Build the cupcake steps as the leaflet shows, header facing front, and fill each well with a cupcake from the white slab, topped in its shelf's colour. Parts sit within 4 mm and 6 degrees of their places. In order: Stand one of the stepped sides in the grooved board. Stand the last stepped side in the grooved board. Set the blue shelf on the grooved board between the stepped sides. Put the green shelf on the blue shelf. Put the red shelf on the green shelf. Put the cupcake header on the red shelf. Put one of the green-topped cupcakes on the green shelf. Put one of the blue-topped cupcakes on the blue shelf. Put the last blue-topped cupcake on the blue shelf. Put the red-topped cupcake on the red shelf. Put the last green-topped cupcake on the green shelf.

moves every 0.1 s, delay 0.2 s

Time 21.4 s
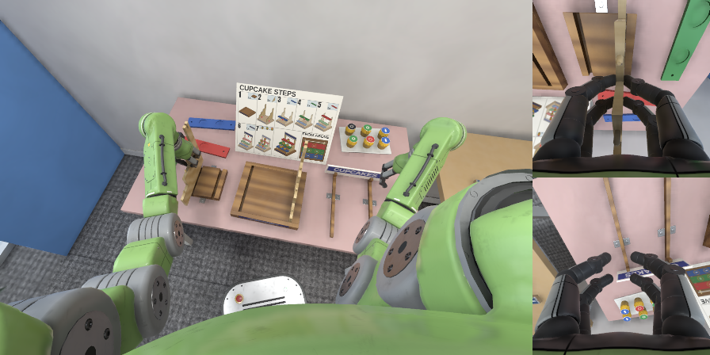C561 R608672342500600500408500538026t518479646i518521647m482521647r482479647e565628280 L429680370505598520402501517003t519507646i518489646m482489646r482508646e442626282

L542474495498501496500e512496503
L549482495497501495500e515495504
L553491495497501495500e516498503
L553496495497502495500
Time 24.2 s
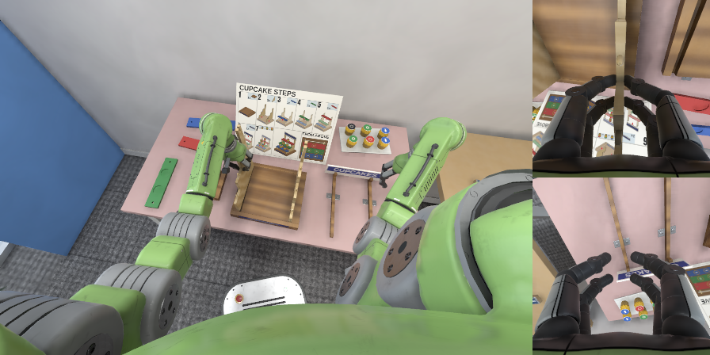C561 R608672342500600500408500538026t518479646i518521647m482521647r482479647e565628280 L478687368518598512403515522002t519507646i518489646m482489646r482508646e457627283

L506502496503499505500
L504501496504499503500
L503502496504500502500
L501505496
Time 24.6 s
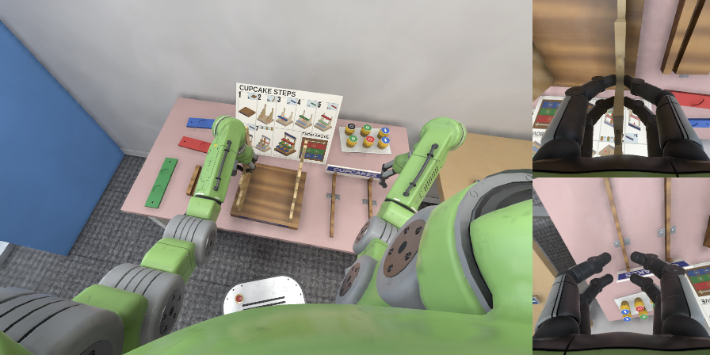C561 R608672342500600500408500538026t518479646i518521647m482521647r482479647e565628280 L481688367509598517402505521002t519507646i518489646m482489646r482508646e460628281

L500508496
L500508498501500500500
L500505498
hold
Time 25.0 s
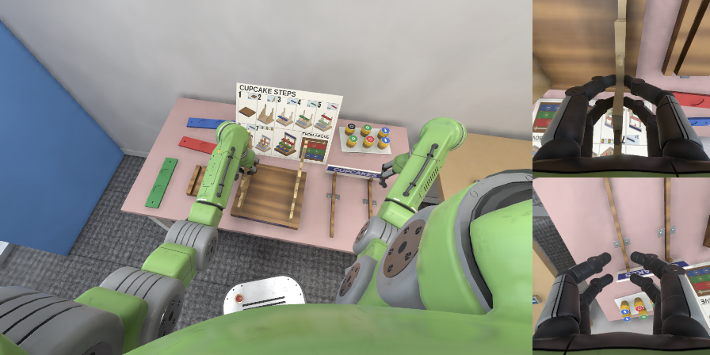C561 R608672342500600500408500538026t518479646i518521647m482521647r482479647e565628280 L482691366508598519402504522002t519507646i518489646m482489646r482508646e460630279

L499500499
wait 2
L499501499t500475485i500538475m500537475r500464476
Lt500491496i500515494m500515494r500486494
Lt500501500i500500501m500500501r500500501
Lt500501500i500499500m500499500r500501500
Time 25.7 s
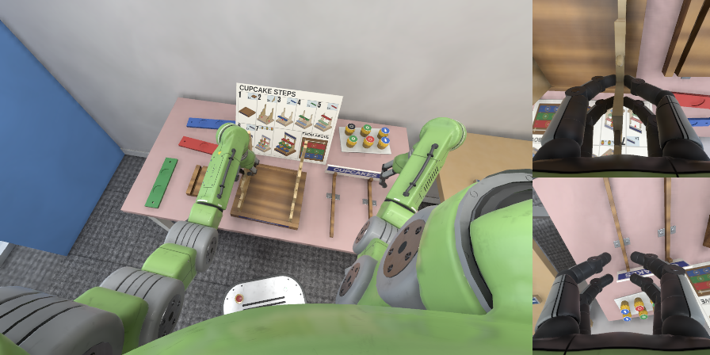C561 R608672342500600500408500538026t518479646i518521647m482521647r482479647e565628280 L482692366508598519402504522003t519508646i518489646m482489646r482508646e460630279

Lt500501499i500499499m500499499r500501499
Lt500501499i500499499m500499499r500501499
Lt500506500i500495500m500495500r500506500
Lt500507500i500494500m500494500r500507500
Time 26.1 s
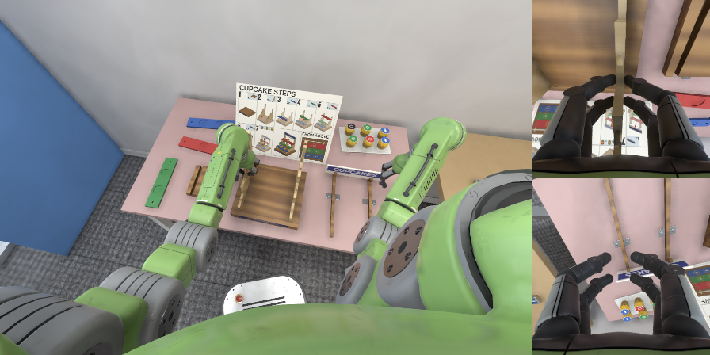C561 R608672342500600500408500538026t518479646i518521647m482521647r482479647e565628280 L482692366508598519402504522008t519510646i518486646m482486646r482511646e460630279

Lt500505500i500496500m500496500
Lt500502500i500500501m500500501
L500497498t500504501i500497501m500497501r500505501
L499491497t500506501i500496500m500496500r500506500
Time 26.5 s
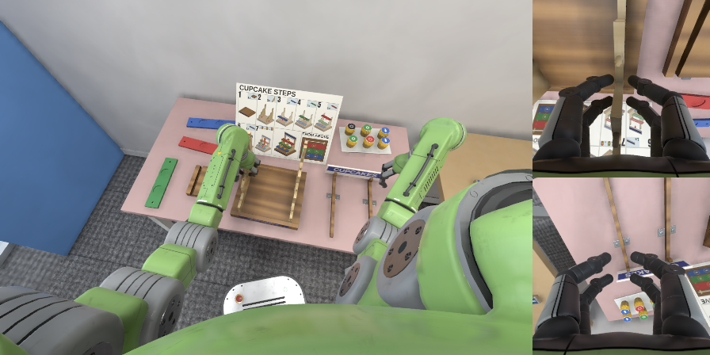C561 R608672342500600500408500538026t518479646i518521647m482521647r482479647e565628280 L482692366508598519402504522020t519517646i518481646m482481646r482517646e460630278

L498483496t500504501i500497500m500497500r500503501
L497476494t500507500i500493500m500493500r500507500
L497472493t500511500i500489500m500489500r500511500
L497471493499501500500t500515500i500484500m500484500r500516500
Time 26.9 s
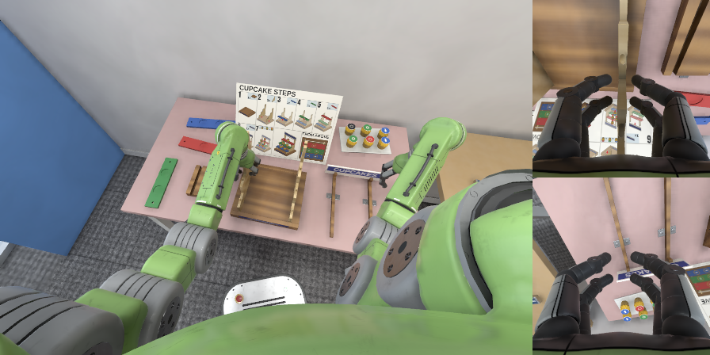C561 R608672342500600500408500538026t518479646i518521647m482521647r482479647e565628280 L481687365508598519402504522028t519522647i518478647m482478647r482522647e460630277

L494471493499502500500t500517500i500483500m500482500r500518500
L486475490499505501500
L476482486498507501500
L464494483497509501500
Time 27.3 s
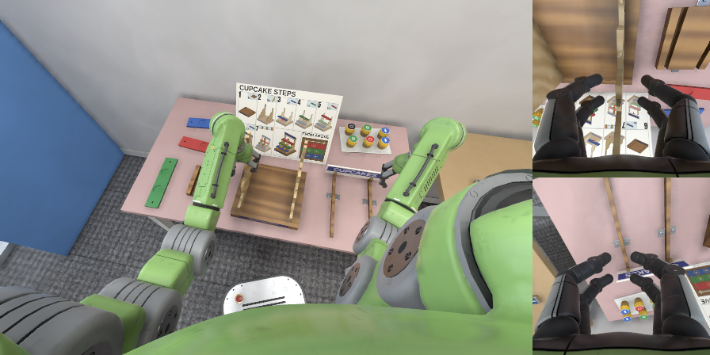C561 R608672342500600500408500538026t518479646i518521647m482521647r482479647e565628280 L479675362508598519403503524064t519541647i518461647m482460647r482540647e459629276

L456504482497511501500r500501500
L453511481497512501500
L453516482497513502500
L455519483497513503500
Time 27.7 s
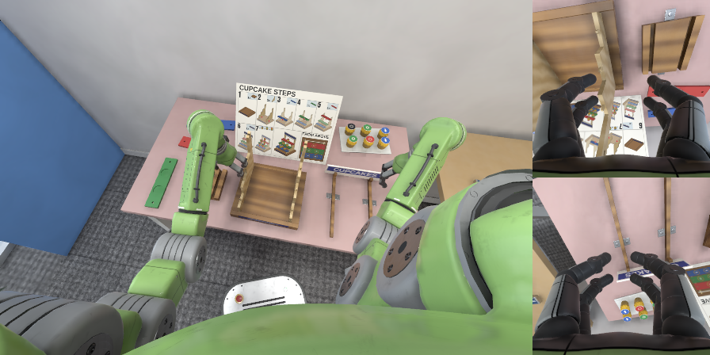C561 R608672342500600500408500538026t518479646i518521647m482521647r482479647e565628280 L464673355509599514408503538071t519544647i518457647m482456647r482544647e452631270

L456520483497513503500
L456520483497513503500
L456520484498513503500
L455521484498513503500
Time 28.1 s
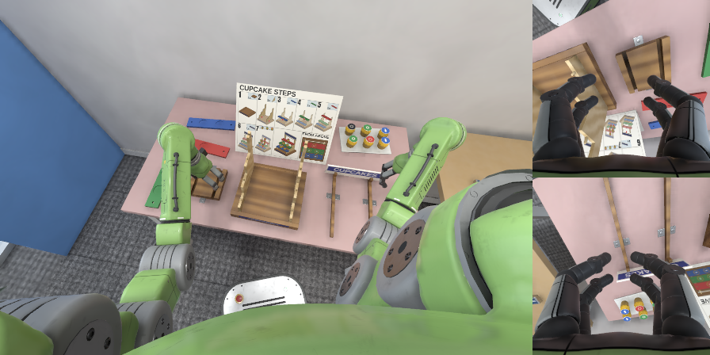C561 R608672342500600500408500538026t518479646i518521647m482521647r482479647e565628280 L442683346508599507418502558071t519544647i518457647m482456647r482544647e447633266

L455521483498513503500
L456521483498513503500
L457520483499513503500
L456520484499513504500
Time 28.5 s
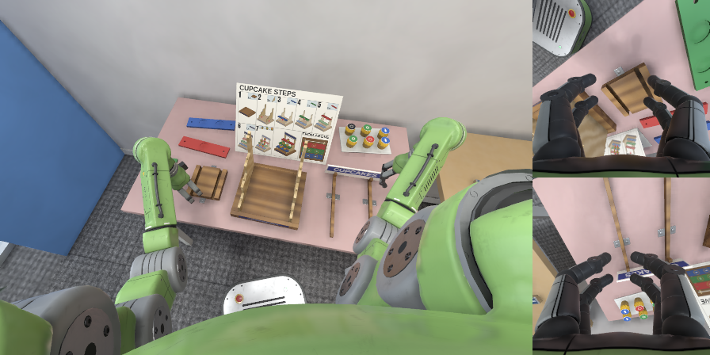C561 R608672342500600500408500538026t518479646i518521647m482521647r482479647e565628280 L425691340506600503430502571071t519544647i518457647m482456647r482544647e442635264

L456520483499512504500
L457518483499511503500
L459516484499510503500
L467511488500508503500
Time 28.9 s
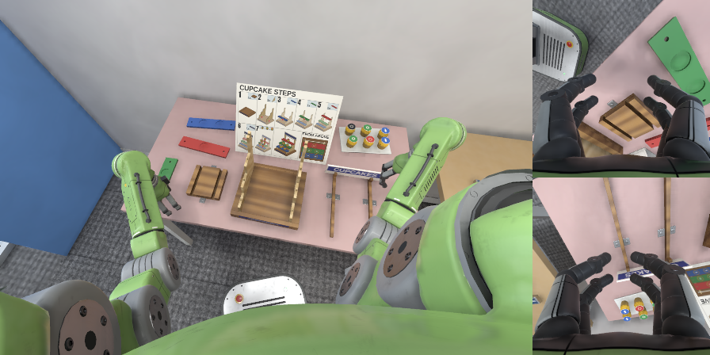C561 R608672342500600500408500538026t518479646i518521647m482521647r482479647e565628280 L403701332503600500446502584071t519544647i518457647m482456647r482544647e437636264

L478507491500505503500
L489503495500503502500
hold
L500499499
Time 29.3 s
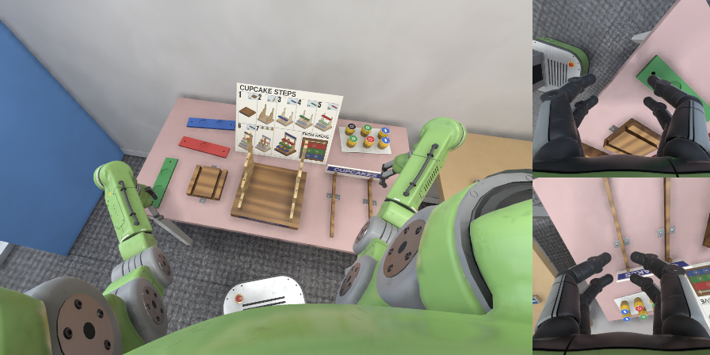C561 R608672342500600500408500538026t518479646i518521647m482521647r482479647e566628280 L393705328500600499454501589071t519544647i518457647m482456647r482544647e435636264

hold
B501500499
B505503493
B514509481
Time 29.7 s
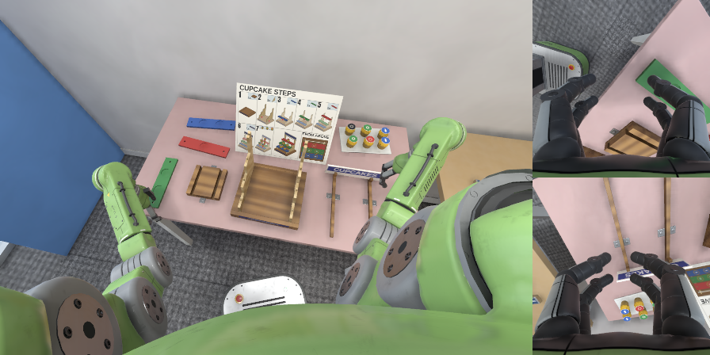C561 R608672342500600500408500538026t518479646i518521647m482521647r482479647e565628280 L393705328500600499454501589071t519544647i518457647m482456647r482544647e434636264

B524515467
B534520454
B542525444
B548528436
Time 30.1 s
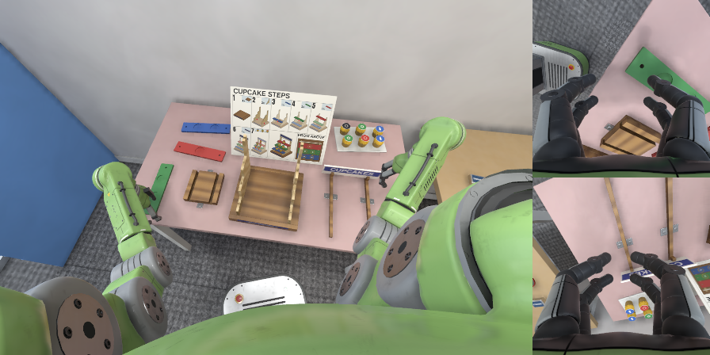C561 R607672343500600500408499538026t518479646i518521647m482521647r482479647e563628283 L392704329499600500454500589071t519544647i518457647m482456647r482544647e432636269

B552530430
B554530428
B554530428
B552529430
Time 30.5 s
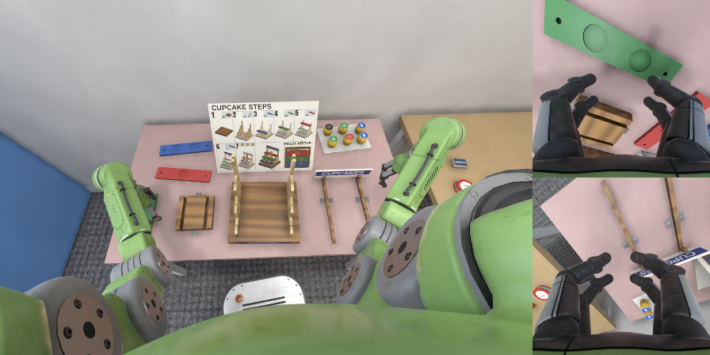C561 R608672342500600500408500538026t518479646i518521647m482521647r482479647e565628281 L393705328500600499454501589071t519544647i518457647m482456647r482544647e434636269

B548527435
B542524444
B533520455
B524515467
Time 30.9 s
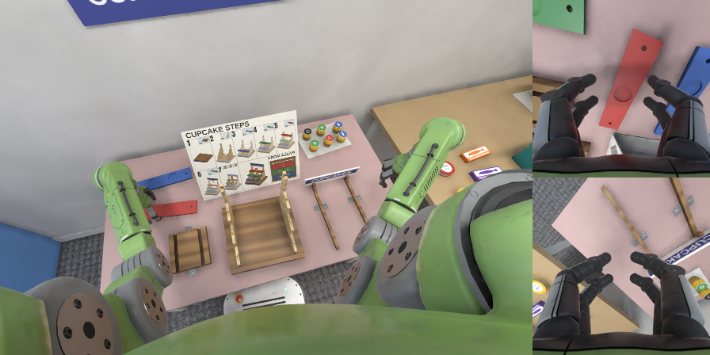C561 R608672342500600500408500538026t518479646i518521647m482521647r482479647e566628280 L393705328500600499454501589071t519544647i518457647m482456647r482544647e434636266

B514509480
hold
hold
hold
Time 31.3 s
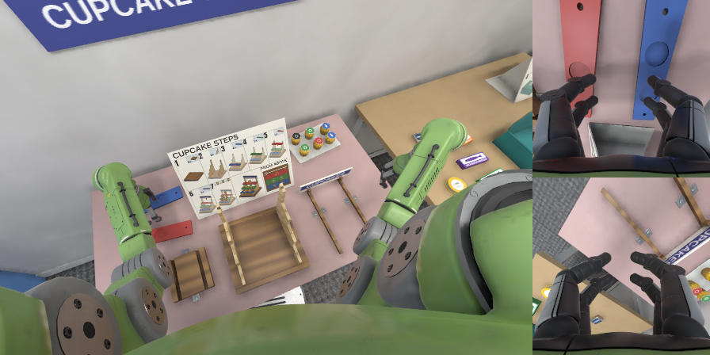C561 R609672341500600500408500538026t518479646i518521647m482521647r482479647e567628278 L394705327500600499454501589071t519544647i518457647m482456647r482544647e436636261

hold
hold
hold
hold
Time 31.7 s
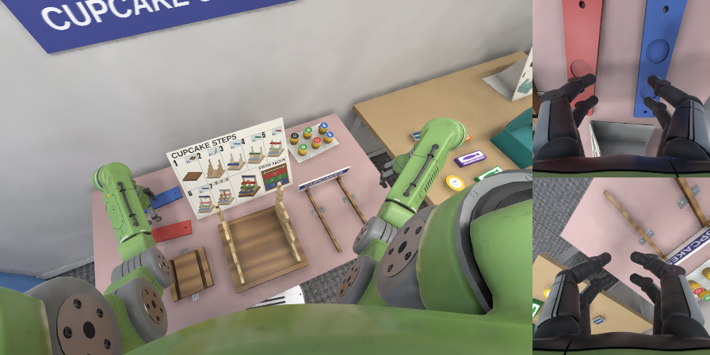C561 R608672342500600500408500538026t518479646i518521647m482521647r482479647e565628281 L392705328499600499454500589071t519544647i518457647m482456647r482544647e434636265

hold
hold
hold
L496500505
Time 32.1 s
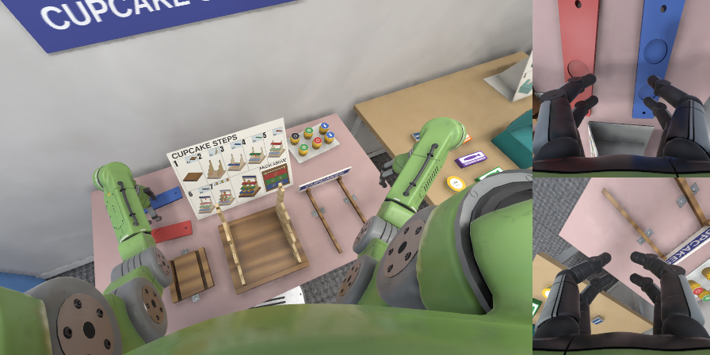C561 R608672342500600500408500538026t518479646i518521647m482521647r482479647e566628280 L393705328500600499454501589071t519544647i518457647m482456647r482544647e435636263

L491501512
L486501520
L484501524501500500500
L485503522
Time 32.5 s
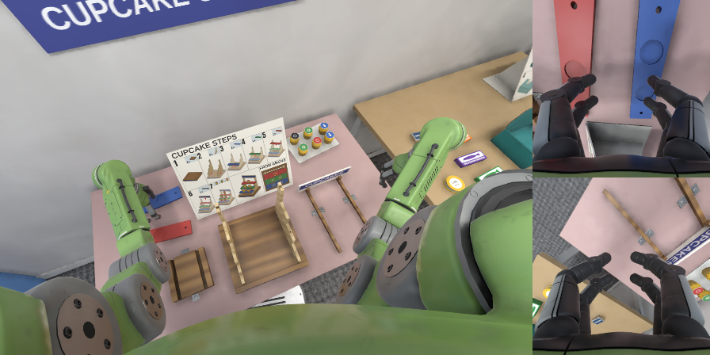C561 R608672342500600500408500538026t518479646i518521647m482521647r482479647e565628281 L390706332500600499454501589071t519544647i518457647m482456647r482544647e431633270

L489508515
L494511507
L498512502
L500508499501499500500
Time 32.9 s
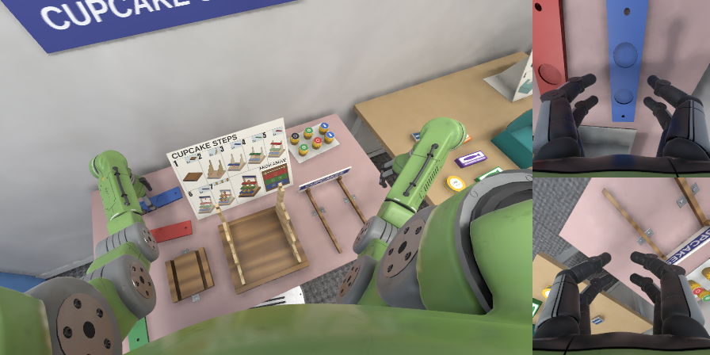C561 R608672342500600500408500538026t518479646i518521647m482521647r482479647e566628280 L384709340500600499455501589071t519544647i518457647m482456647r482544647e425628277

L500502499
hold
hold
hold
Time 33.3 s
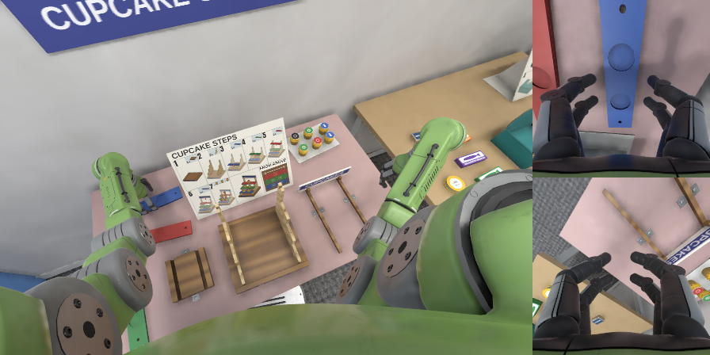C561 R608672342500600500408500538026t518479646i518521647m482521647r482479647e566628280 L384711340500600500454500589071t519544647i518457647m482456647r482544647e425628278

L500506498
L499514496t500497500i500503500m500503500r500498500
L499517497t500496500i500506500m500506500r500494500
L499515499t500484498i500523497m500523497r500477497
L500508499t500499500i500502500m500502500r500498500
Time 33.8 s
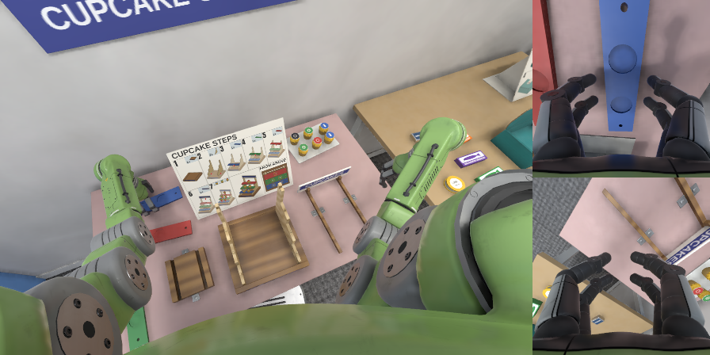C561 R608672342500600500408500538026t518479646i518521647m482521647r482479647e565628280 L384716340500600500454500589068t519543647i518458647m482457647r482543647e424627279

L501502498t500503500i500495500
L501501498t500494499i500508499m500509499r500491499
Lt500475495i500532491m500532491r500467491
Lt500463487i500549478m500549478r500450478
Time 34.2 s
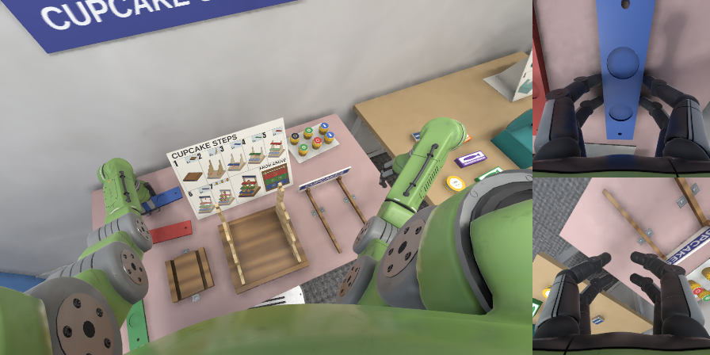C561 R608672342500600500408500538026t518479646i518521647m482521647r482479647e565628280 L384718340500600500454500589059t519539646i518464646m482464646r482537646e423626280

Lt500461484i500552472m500553472r500447472
Lr500448473
L500497499t500463485
L500492499r500449474
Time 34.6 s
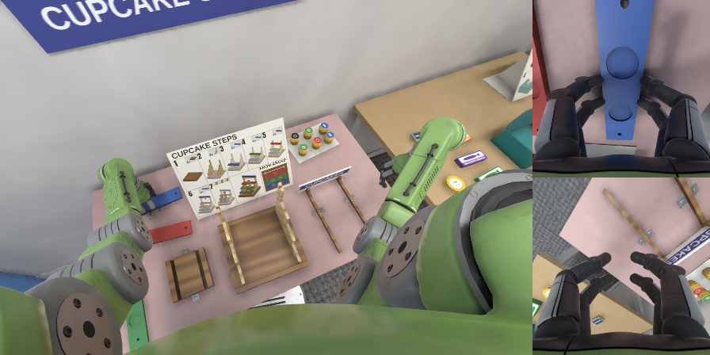C561 R608672342500600500408500538026t518479646i518521647m482521647r482479647e565628280 L384719340500600500454500589049t519533646i518468646m482468646r482533646e423626280

L500485499
L501482498
L500487499
L500495499
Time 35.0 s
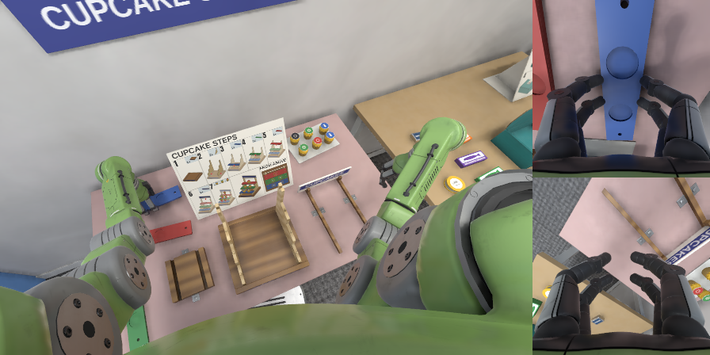C561 R608672342500600500408500538026t518479646i518521647m482521647r482479647e566628280 L384713340500600500454500589049t519533646i518468646m482468646r482533646e425628278

hold
hold
L500489498500501500500
L500477495
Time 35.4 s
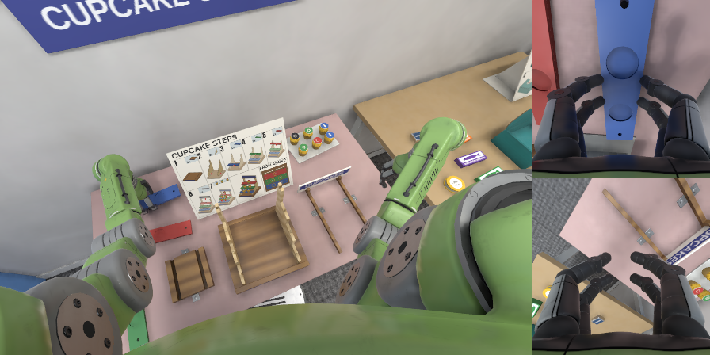C561 R608672342500600500408500538026t518479646i518521647m482521647r482479647e566628280 L384713340500600500454500589049t519533646i518468646m482468646r482533646e425628278

L501466487500502500500
L504459479500504500500
L509455475500505500500
L514455475499504500500
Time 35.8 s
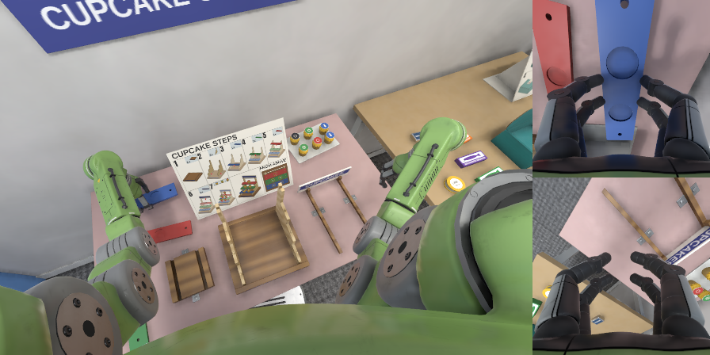C561 R608672342500600500408500538026t518479646i518521647m482521647r482479647e566628280 L385697333499600501458499591049t519533646i518468646m482468646r482533646e429632270

L520455479499504499500
L526457485499505499500
L532460491498506499500
L537462496498505499500
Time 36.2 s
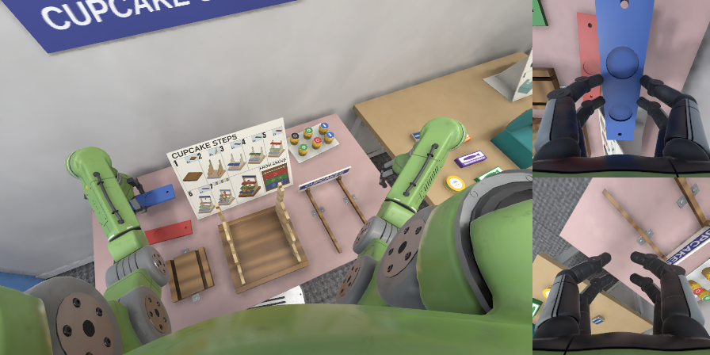C561 R608672342500600500408500538026t518479646i518521647m482521647r482479647e566628280 L395677326499600501464499593049t519533646i518468646m482468646r482533646e435633262

L541466500499505499500
L544470503499505499500
L546472506499506499500
L547475508499506499500
